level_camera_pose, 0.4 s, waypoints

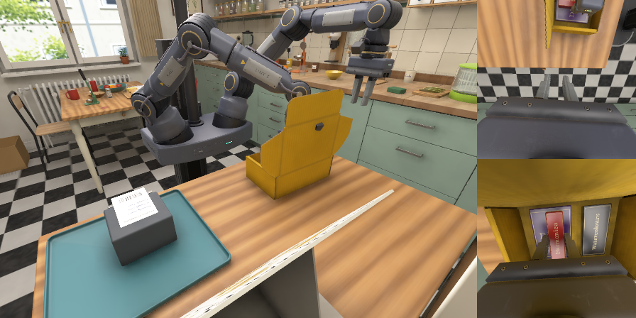R 178 377 640, 6 99 -10, -86 0 -51, 31. L 368 192 701, -6 100 -4, -51 0 86, 24. Base. Camera 419, -1 49 87, 100 2 0
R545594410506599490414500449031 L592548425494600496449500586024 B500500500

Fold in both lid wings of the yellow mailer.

R544593410507599490415500447041
